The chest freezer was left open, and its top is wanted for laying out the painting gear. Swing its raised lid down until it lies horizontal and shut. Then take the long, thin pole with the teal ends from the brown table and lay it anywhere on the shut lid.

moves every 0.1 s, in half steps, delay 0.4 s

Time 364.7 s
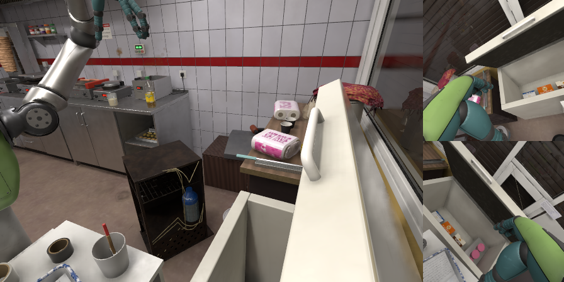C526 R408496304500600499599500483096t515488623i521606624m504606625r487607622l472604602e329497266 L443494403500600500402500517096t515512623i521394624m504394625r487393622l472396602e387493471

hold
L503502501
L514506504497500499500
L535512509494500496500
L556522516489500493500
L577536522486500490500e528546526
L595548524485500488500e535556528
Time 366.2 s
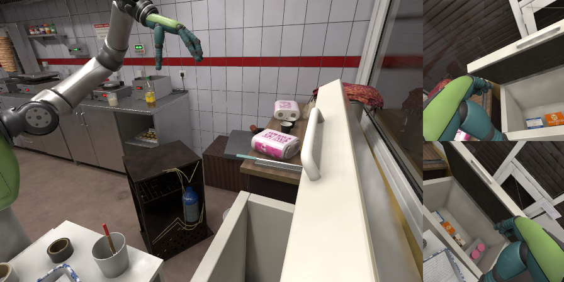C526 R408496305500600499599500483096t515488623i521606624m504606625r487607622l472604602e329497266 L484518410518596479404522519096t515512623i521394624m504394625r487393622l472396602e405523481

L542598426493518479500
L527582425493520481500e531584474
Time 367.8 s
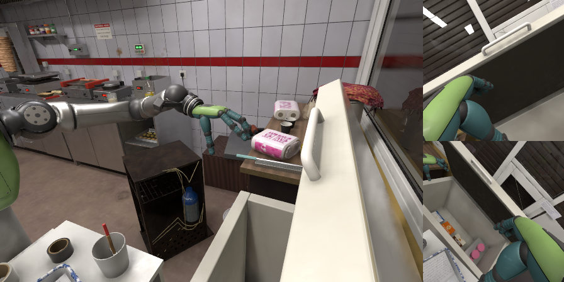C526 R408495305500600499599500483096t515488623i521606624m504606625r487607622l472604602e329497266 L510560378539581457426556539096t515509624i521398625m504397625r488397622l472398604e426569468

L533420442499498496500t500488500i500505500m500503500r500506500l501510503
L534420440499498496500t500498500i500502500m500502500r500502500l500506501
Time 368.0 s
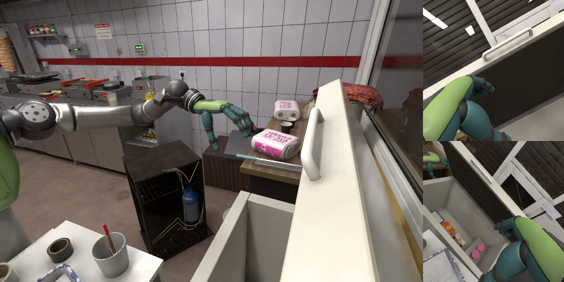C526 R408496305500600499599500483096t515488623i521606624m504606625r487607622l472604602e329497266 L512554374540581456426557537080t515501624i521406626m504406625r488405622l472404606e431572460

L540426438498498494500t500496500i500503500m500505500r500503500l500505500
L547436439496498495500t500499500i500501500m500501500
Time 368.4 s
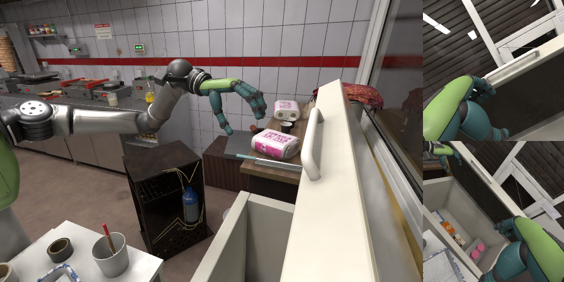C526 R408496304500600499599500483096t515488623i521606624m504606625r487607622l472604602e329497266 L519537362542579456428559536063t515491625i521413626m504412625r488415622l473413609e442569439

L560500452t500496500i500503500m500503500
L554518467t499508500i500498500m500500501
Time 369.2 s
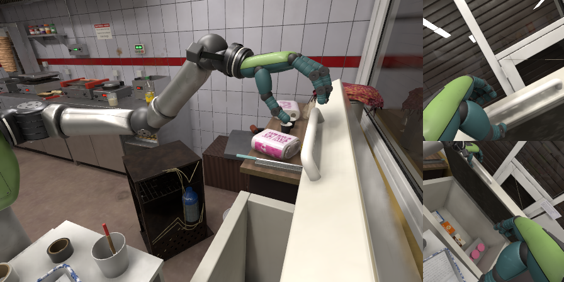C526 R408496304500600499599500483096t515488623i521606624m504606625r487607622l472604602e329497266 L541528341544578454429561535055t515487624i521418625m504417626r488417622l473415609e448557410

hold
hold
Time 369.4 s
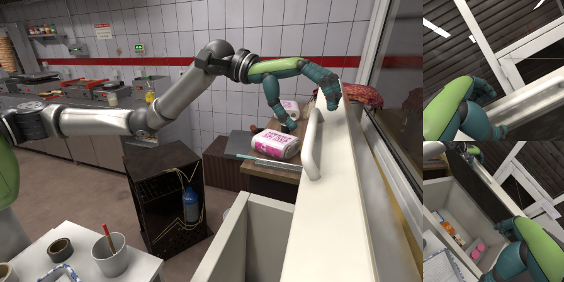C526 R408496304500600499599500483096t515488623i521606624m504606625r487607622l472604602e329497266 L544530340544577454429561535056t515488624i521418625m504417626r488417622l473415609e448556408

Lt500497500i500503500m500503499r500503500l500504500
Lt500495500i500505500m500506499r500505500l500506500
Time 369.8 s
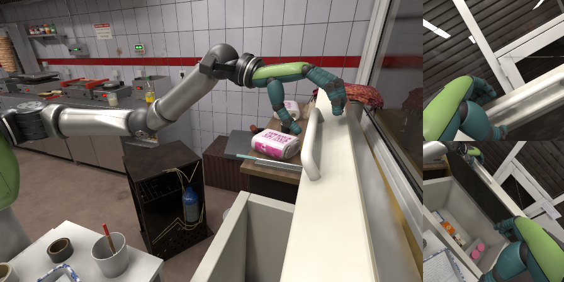C526 R408496304500600499599500483096t515488623i521606624m504606625r487607622l472604602e329497266 L545531339545577455430562535056t515488624i521418625m504418626r488417622l473416609e448556408

Lt500496500i500505500m500504500r500505500l500506500
Lt500496500i500505500m500504500r500505500l500506500
Lt500496500i500505500m500504500r500505500l500505500
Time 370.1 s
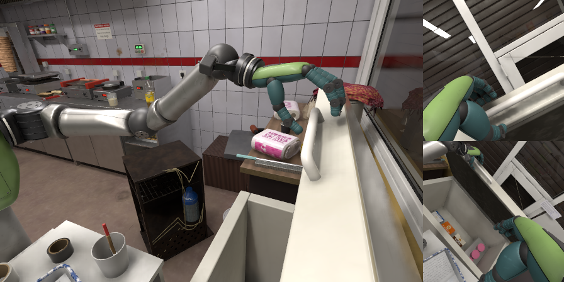C526 R408496304500600499599500483096t515488623i521606624m504606625r487607622l472604602e329497266 L545531339545577455429562535048t515485624i521422625m504422625r488421622l473421609e448556408

Lt500496500i500505500m500504500r500505500l500505500
Lt500496500i500505500m500504500r500505500l500505500
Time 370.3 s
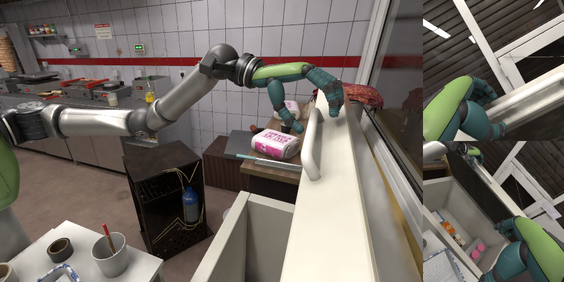C526 R408496304500600499599500483096t515488623i521606624m504606625r487607622l472604602e329497266 L545531339545577455429562535043t515482624i521424625m504424625r488424622l473424609e448556408

Lt500496500i500505500m500504500r500505500l500505500
Lt500496500i500505500m500504500r500505500l500505500
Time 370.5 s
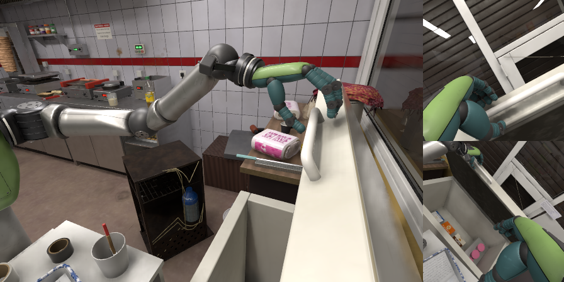C526 R408496304500600499599500483096t515488623i521606624m504606625r487607622l472604602e329497266 L545531339545577455429562535038t515480624i521428625m504427625r488427622l473427609e448556408

Lt500496500i500505500m500504500r500505500l500505500
Lt499496500i500505500m500504500r500505500l500505500
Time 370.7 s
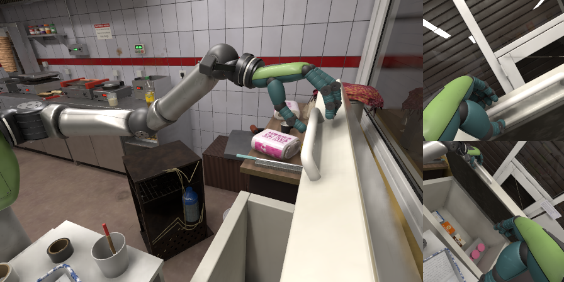C526 R408496304500600499599500483096t515488623i521606624m504606625r487607622l472604602e329497266 L545531339545577455429562535033t515478624i521431625m504429625r488430622l472431609e448556408

Lt499496500i500505500m500504500r500505500l500505500
Lt500495500i500505500m500504500r500505500l500505500
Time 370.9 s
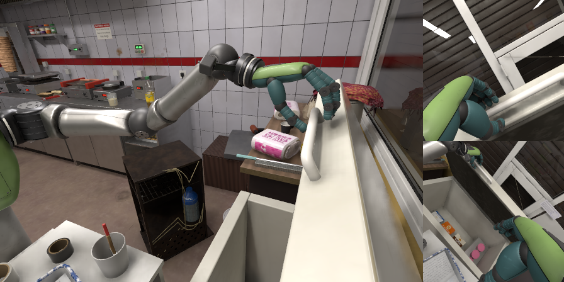C526 R408496304500600499599500483096t515488623i521606624m504606625r487607622l472604602e329497266 L545531339545577455429562535028t516476624i521434625m504432625r488433622l472434609e448556408

Lt500495500i500505500m500504500r500505500l500505500
Lt500495500i500505500m500504500r500505500l500505500
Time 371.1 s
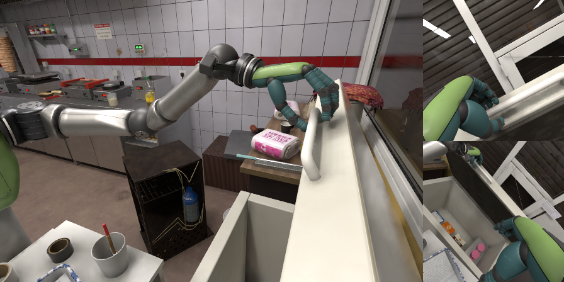C526 R408496304500600499599500483096t515488623i521606624m504606625r487607622l472604602e329497266 L545531339545577455429562535023t515473624i521437625m504434625r488436622l472437609e448556408

Lt500495500i500505500m500504500r500505500l500505500
Lt500497500i500501500m500504500r500505500l501500500
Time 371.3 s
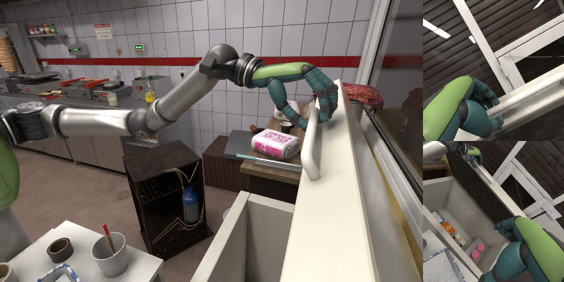C526 R408496304500600499599500483096t515488623i521606624m504606625r487607622l472604602e329497266 L545531339545577455429562535018t515471624i521440625m504437625r488439622l472440609e448556408

Lt500500499m500504500r500505500
Lt500500499m500504500r500501499
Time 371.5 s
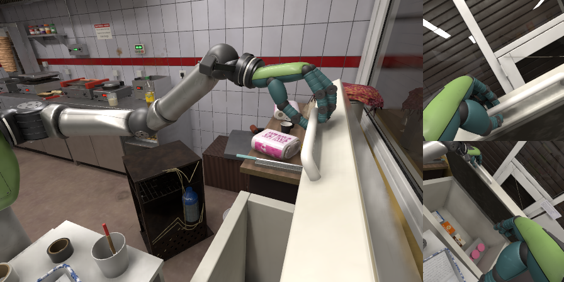C526 R408496304500600499599500483096t515488623i521606624m504606625r487607622l472604602e329497266 L545531339545577455430562535012t515468624i521442626m504439625r488442622l472442609e448556408

Lm500504500r500500499
L500500500m500505500
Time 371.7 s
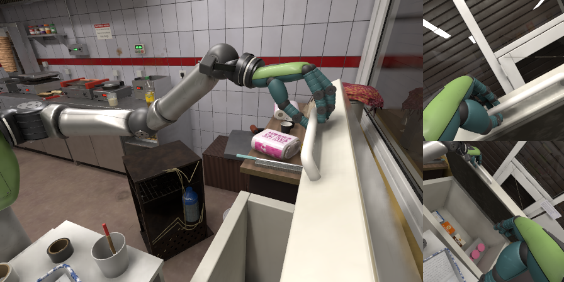C526 R408496304500600499599500483096t515488623i521606624m504606625r487607622l472604602e329497266 L545531339545577455430562535010t515467625i521443626m504442625r488445622l472443610e448556408

Lt500499500i500502499m499500500
Lt501485496i499509497m500503498r500502499l500501500
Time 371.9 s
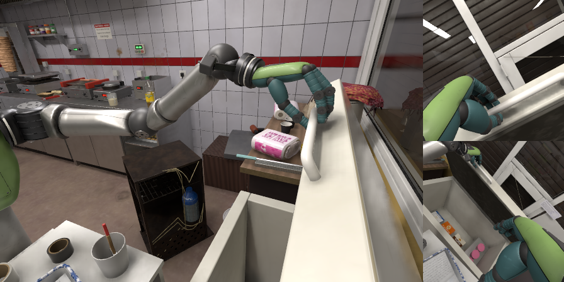C526 R408496304500600499599500483096t515488623i521606624m504606625r487607622l472604602e329497266 L545531339545577455430561535010t515468624i521443626m504444625r487446622l473442609e448556408

Lt503471488i499516493m500506495r501504498
L496500501t505463481i499521490m501510494r501505498l500502499
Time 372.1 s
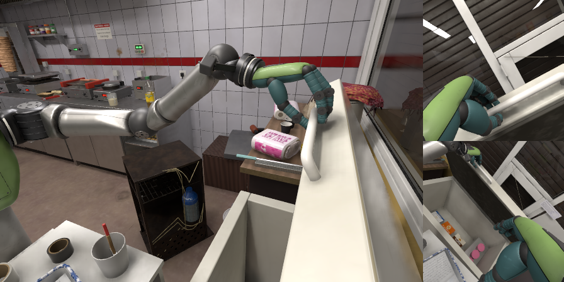C526 R408496304500600499599500483096t515488623i521606624m504606625r487607622l472604602e329497266 L545531339545577455429561535008t515468624i521443626m504446626r487445622l473442609e448556408

L487508506t505466482m501509495l500503499
L473516514t504469484i499521490l501505499
L455522524t504476488i500523490m500506498r500503499l501506498e495544559
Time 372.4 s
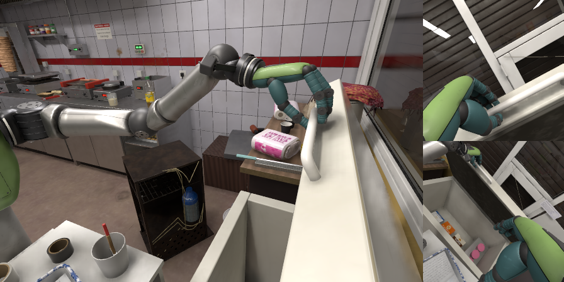C526 R408496304500600499599500483096t515488623i521606624m504606625r487607622l472604602e329497266 L545532339545577455429561535005t515465624i521444625m504446625r487446621l473442609e448556408

L441532531i500523489l501507498
L428544536t503476487i498524489
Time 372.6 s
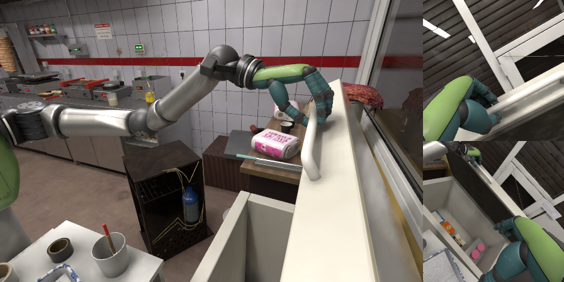C526 R408496304500600499599500483096t515488623i521606624m504606625r487607622l472604602e329497266 L545533339544578455429561536000t515459622i520445625m504448623r488448621l472441610e448558409

L421554540
L419560541
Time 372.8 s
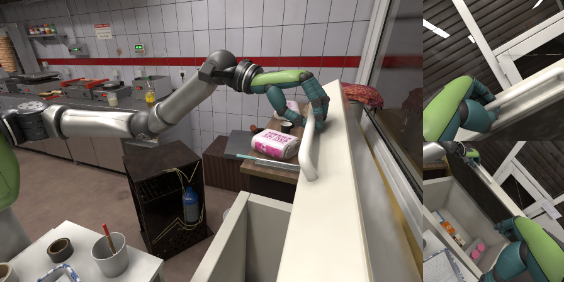C526 R409496304500600499599500483096t515488623i521606624m504606625r487607622l472604602e329497266 L542536341545577455430561536000t515456620i520444625m505450623r488449620l473440610e447563414

L421564540t503475488i498524489m501506498
L423568539
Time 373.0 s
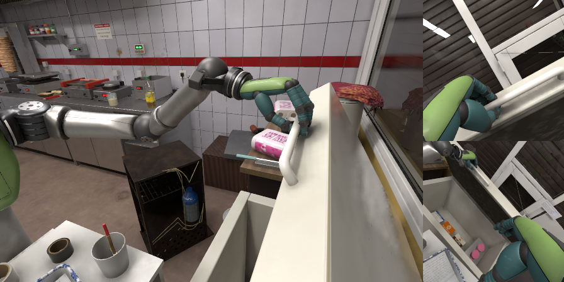C526 R409496304500600499599500483096t515488623i521606624m504606625r487607622l472604602e329497266 L536540344545577455430561536000t516456621i521445625m504451623r488450620l473441609e446569423

L423574539
L428576537t503474486i498525488m501506496l500506498
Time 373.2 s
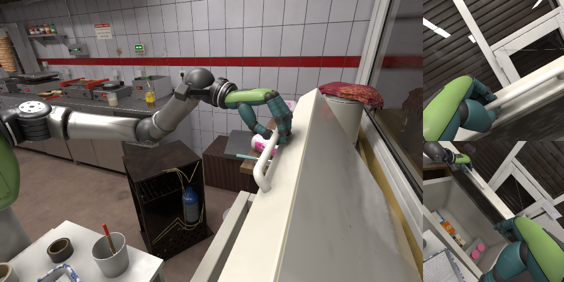C526 R408496304500600499599500483096t515488623i521606624m504606625r487607622l472604602e329497266 L528547348545577455430562536000t516456621i521445625m504452623r488450620l473441609e442575433

L432580536499500503500
L434582536
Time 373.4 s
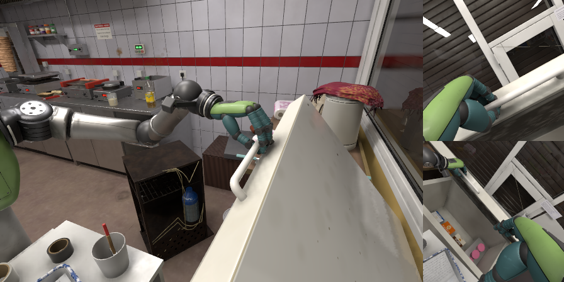C526 R408496304500600499599500483096t515488623i521606624m504606625r487607622l472604602e329497266 L520554352545577455430562536000t516456621i521446625m504452623r488450620l473441609e438580442

L437584532
L439588532498498501500
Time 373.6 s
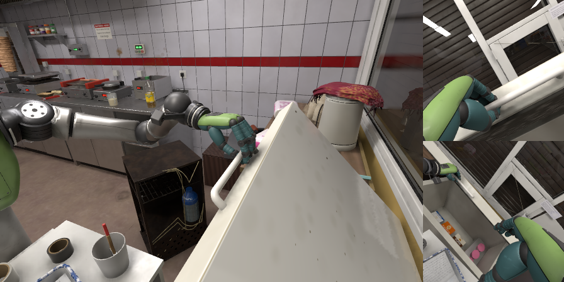C526 R408496304500600499599500483096t515488623i521606624m504606625r487607622l472604602e329497266 L513563355545577455430562536000t515456622i521446625m504453623r488450620l473441609e432583451

L441592531
L444594528
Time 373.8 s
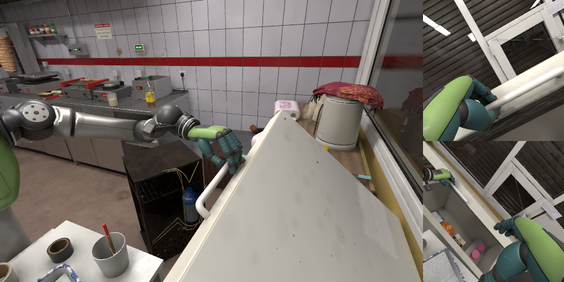C526 R408496304500600499599500483096t515488623i521606624m504606625r487607622l472604602e329497266 L506572359545577455430562536000t516456622i521446625m505453623r488451620l474442609e427584459

L450594526
L453596525t503474487i498525488r500501500l498505499e435550520
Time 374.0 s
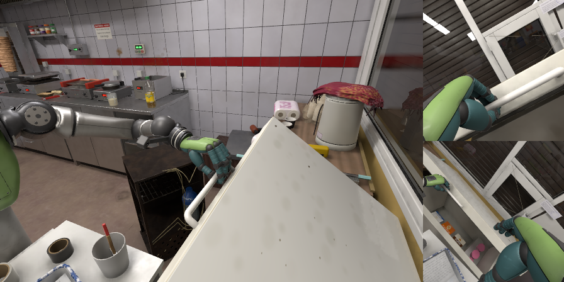C526 R408496304500600499599500483096t515488623i521606624m504606625r487607622l472604602e329497266 L500581361545577455430562536000t516456622i521446625m505453623r488451620l474442609e421587465

L455600522
L458600521
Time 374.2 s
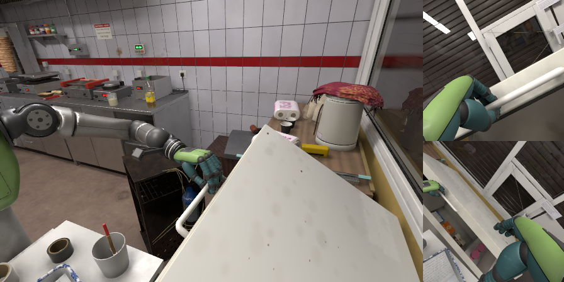C526 R408496304500600499599500483096t515488623i521606624m504606625r487607622l472604602e329497266 L495591364545577455430562535000t516456622i521447625m506453623r488451620l475442609e415591469

L460604520499500503500
L465602516t504472486m499506497r500501500l496505499
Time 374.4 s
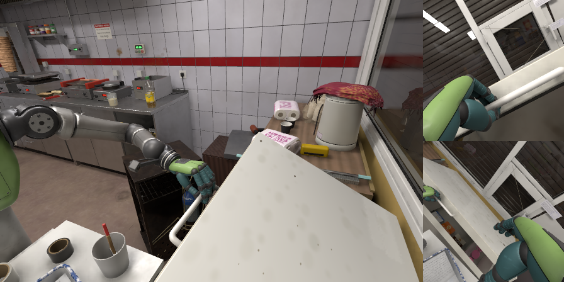C526 R408496304500600499599500483096t515488623i521606624m504606625r487607622l472604602e329497266 L490602366545577455430562535000t516456622i521447625m505453623r488451620l475442609e408597471

L469600515
L474590511
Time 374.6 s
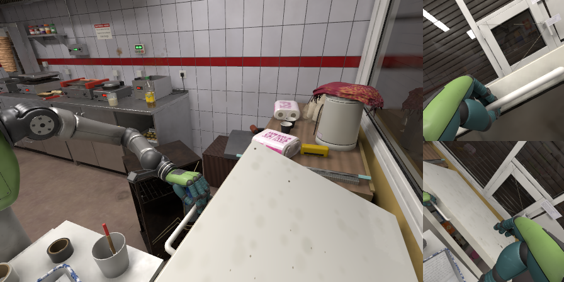C526 R408496304500600499599500483096t515488623i521606624m504606625r487607622l472604602e329497266 L486613368545577455430562535000t515457622i521447625m505453623r488451620l475443609e401603471

L478582510
L482568508t505471485r500501500l494504500
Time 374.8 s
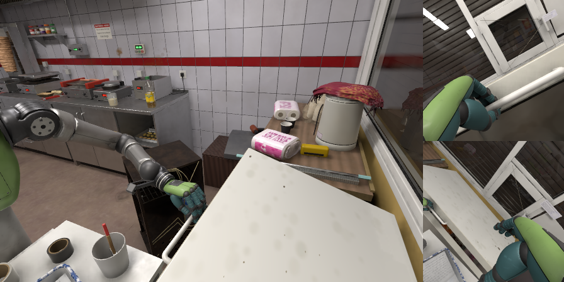C526 R408496304500600499599500483096t515488623i521606624m504606625r487607622l472604602e329497266 L483624370545577455430562535000t515457623i521447625m505453623r488452620l475443609e393609470

L484560508
L487548505
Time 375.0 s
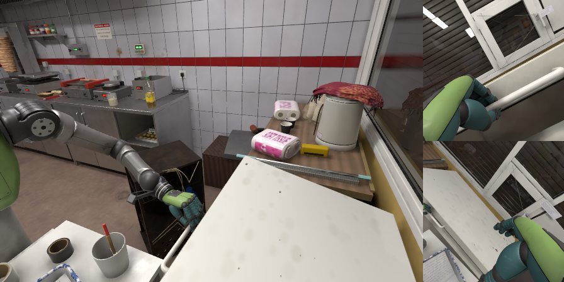C526 R408496304500600499599500483096t515488623i521606624m504606625r487607622l472604602e329497266 L481635371545577455430562535000t515458623i521448625m503455622r488452620l476443609e387615467

L487540505t506467481i498521490r500502500l497504500
L489528504
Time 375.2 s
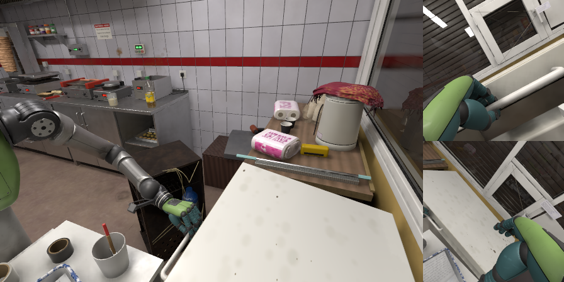C526 R408496304500600499599500483096t515488623i521606624m504606625r487607622l472604602e329497266 L480644372545577455430562535000t514458623i521448625m503455622r488452620l476444608e383618465

L489524504
L491516503
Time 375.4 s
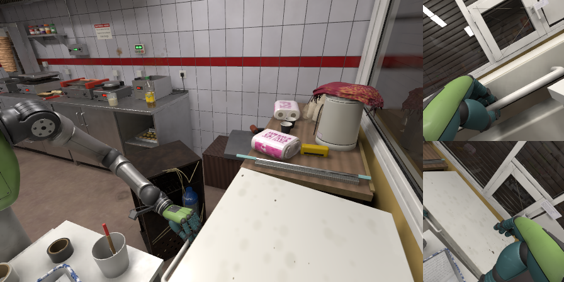C526 R409496304500600499599500483096t515488623i521606624m504606625r487607622l472604602e329497266 L479650372545577455430562536000t514458623i521448625m503455622r488452620l476444609e381621462

L491514503r501503499
L490508501
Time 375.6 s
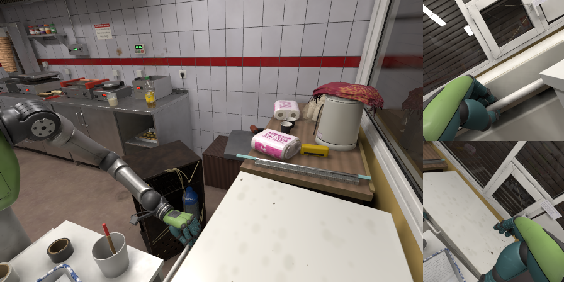C526 R409496304500600499599500483096t515488623i521606624m504606625r487607622l472604602e329497266 L479655372545577455430561536000t514458623i521448625m503455622r488453620l476444609e379623460

L490504501
L491498503
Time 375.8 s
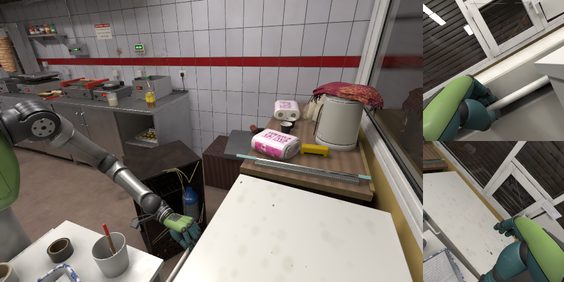C526 R409496304500600499599500483096t515488623i521606624m504606625r487607622l472604602e329497266 L479659372545577456430561536000t515458623i522448626m503455622r488453621l476444610e378624459

hold
hold
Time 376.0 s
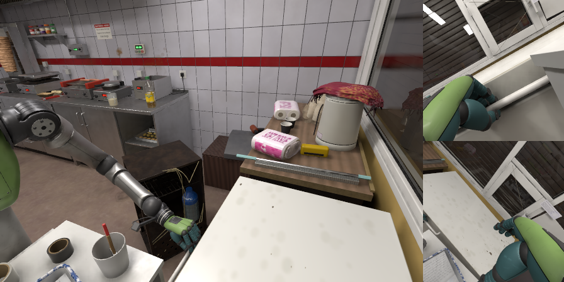C526 R409496304500600499599500483096t515488623i521606624m504606625r487607622l472604602e329497266 L479662372545578456429561536000t515458623i522448626m503455622r488453621l476444610e377625458

Lt502483493i498512496m501502499r500501499l498502499
Lt500501500i500501500m500501500r500501500l500501500
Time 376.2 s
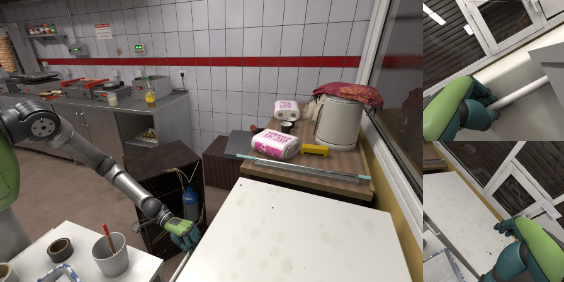C526 R408496304500600499599500483096t515488623i521606624m504606625r487607622l472604602e329497266 L479662372545577455430562535000t515458623i522447626m503455622r488454621l476444610e377625457

Li500500499m500499500r500499500l500499500
Lt500501500i501500499m500499499r500498500l500498500
Lt500501500i500500499m500498499r500498500l501498500
Lt500503500i500499499m500498499r500498499l500498500
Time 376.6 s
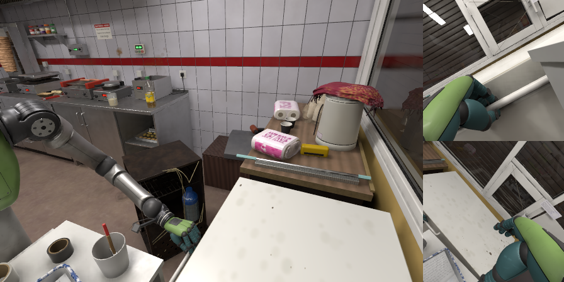C526 R408496304500600499599500483096t515488623i521606624m504606625r487607622l472604602e329497266 L479662372545577455430562535000t515458623i521445627m503454623r488453621l476443610e377625458

L496498501t500510500i500493499m499487501r500490500l498490500
Lt500515501i500485499m500483501r499480500l498486500
